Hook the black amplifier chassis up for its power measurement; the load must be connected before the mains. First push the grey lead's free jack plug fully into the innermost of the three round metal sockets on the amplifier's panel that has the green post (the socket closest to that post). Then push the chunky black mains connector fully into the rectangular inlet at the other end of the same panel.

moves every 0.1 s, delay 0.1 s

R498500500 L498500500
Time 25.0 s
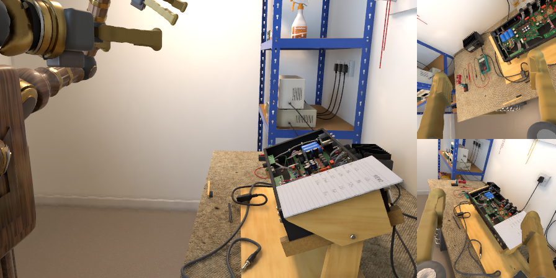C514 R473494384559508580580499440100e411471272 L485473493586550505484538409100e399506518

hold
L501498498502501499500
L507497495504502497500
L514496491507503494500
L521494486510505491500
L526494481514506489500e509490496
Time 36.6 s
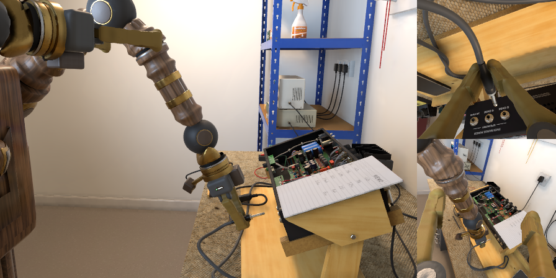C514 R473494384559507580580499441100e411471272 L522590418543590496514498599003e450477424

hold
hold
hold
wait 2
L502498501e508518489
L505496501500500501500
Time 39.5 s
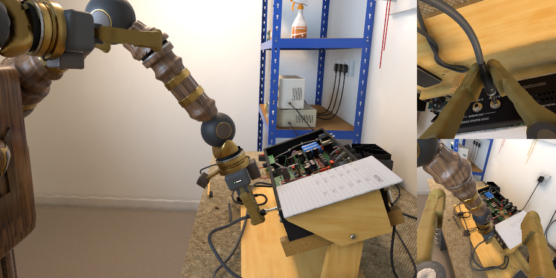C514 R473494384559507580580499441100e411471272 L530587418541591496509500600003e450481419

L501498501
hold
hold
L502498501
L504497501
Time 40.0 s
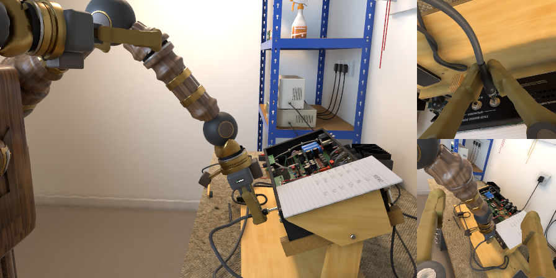C514 R473494384559507580580499441100e411471272 L531586418540591496509501600003e450481419

L506496501
L508495501
L508495501
L508495501
hold
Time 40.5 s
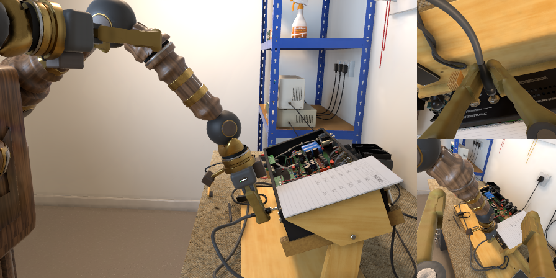C514 R473494384559507580580499441100e411471272 L533586418540592496509501600003e451483418

hold
hold
R499499500 L504496501
hold
hold
L505496501
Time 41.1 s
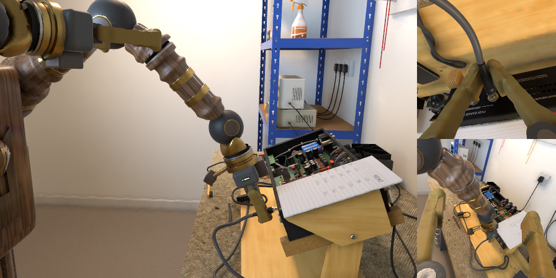C514 R473494384559507580580499441100e411471272 L534585417540592496509501600003e451483418

L506495501
L507495501
L508495501
hold
hold
L504496501
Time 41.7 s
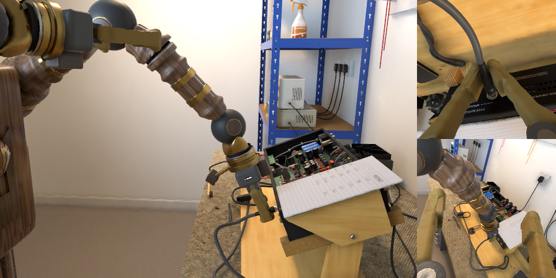C514 R473494384559507580580499441100e411471272 L535585417540592496509501600003e451484417

hold
hold
L502497501
L500498501
L498498502
L496499502
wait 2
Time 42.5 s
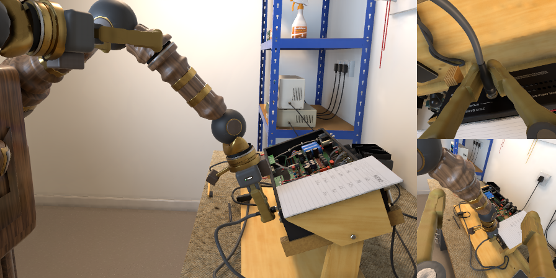C514 R473494384559507580580499441100e411471272 L535585417541591496509500600003e451483418

hold
L496499502500500500524
hold
hold
hold
L497499501
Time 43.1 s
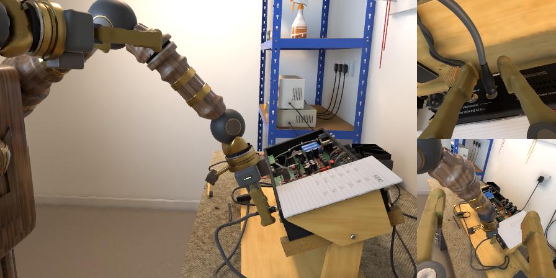C514 R473494384559507580580499441100e411471272 L535585418540591496509500600030e451483418

L494495501
L489490501500499500500
L484484502499497500500
L479481504497494500504
L477484506494489500500
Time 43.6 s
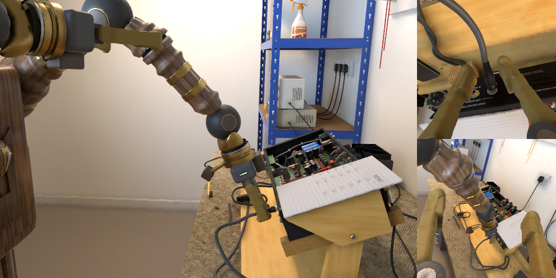C514 R473494384559507580580499441100e411471272 L532582418541591496508501600031e449480417

L477488508492484500500
L479493510490480501500
L480496512489478501504
L482497514489478501500
L482498517489478501500
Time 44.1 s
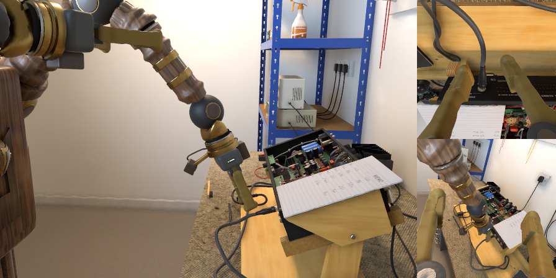C514 R473494384559507580580499441100e411471272 L523578422541591495480514597038e444471422

L484498520489478501500
L484500523489478501504
L486500525489478501500
L486501527489478501500
L487501529489478501500
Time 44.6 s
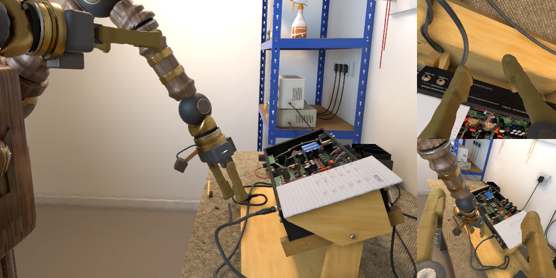C514 R473494384559507580580499441100e411471272 L518578429541591494453527584042e443468429

L488502530489478501504
L489502532489478501500
L490503533489478501500
L491503534489477501500
L492503535489477502504
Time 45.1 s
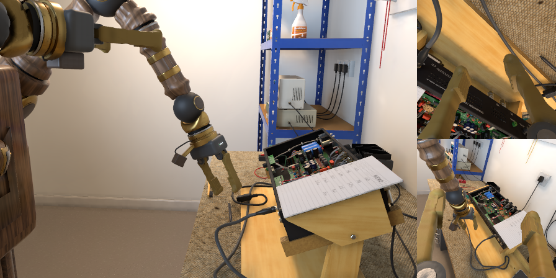C514 R473494384559507580580499441100e411471272 L514579442542590492430538560046e442466443

L493504536490478502500
L494504537490478501500e514516505
L495505536489478501500
L495505537489478501504
L496506537489478501500
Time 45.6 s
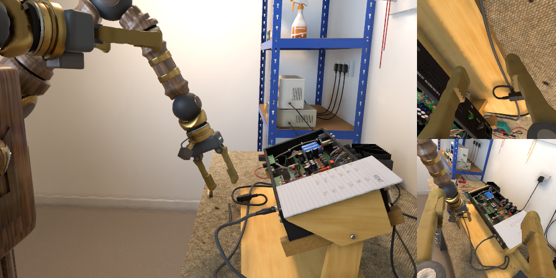C514 R473494384559507580580499441100e411471272 L513581458542590491413543524054e442467455

L497506537489478501500
L499506536489478501500
L499507536489478502504
L500507536489478502500
L500507535489478502500
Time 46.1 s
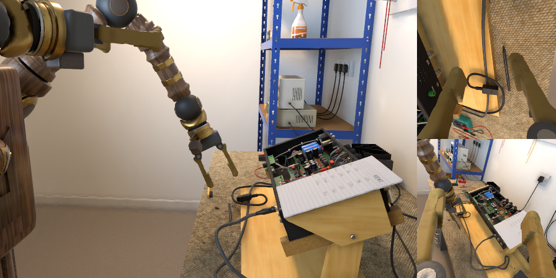C514 R473494384559507580580499441100e411471272 L513583471543590490410542492058e443471460

L502507534489479501500
L502508533489479501503
L504508531489478501500
L504508530490478502500
L505509528489478502500
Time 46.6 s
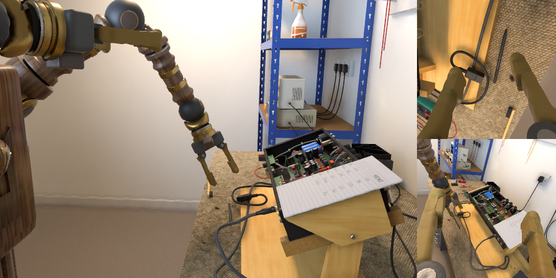C514 R473494384559507580580499441100e411471272 L515587486544589489418534455061e448478464

L506509526489479502500
L506509525489479502500
L507509523489479502500
L507509520489478502500
L508510518489478502500
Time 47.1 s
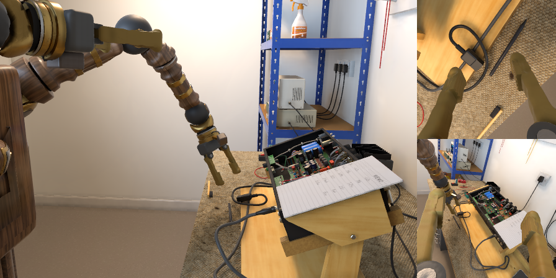C514 R473494384559507580580499441100e411471272 L519591496544589487435522427061e452487467

L509510515489478502500
L509510513489478502500
L510510509489479502500e516539493
L509510507489480502500
L508508504491483502500
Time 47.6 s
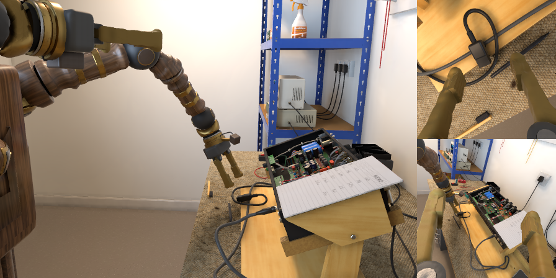C514 R473494384559507580580499441100e411471272 L524596501544589487458507410061e455495468

L505506502493487501500
hold
hold
L498499501
hold
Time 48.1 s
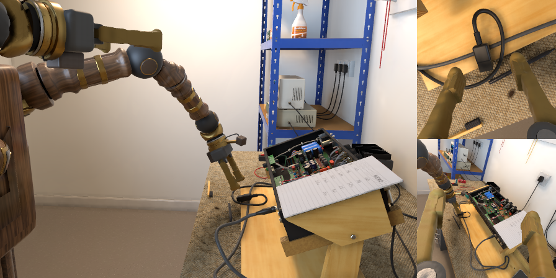C514 R473494384559507580580499441100e411471272 L526598501545588486471500404061e457500467

hold
hold
L500502500499500499490
L504506500497500498479
L509512500494500497500
L513516500493500496489
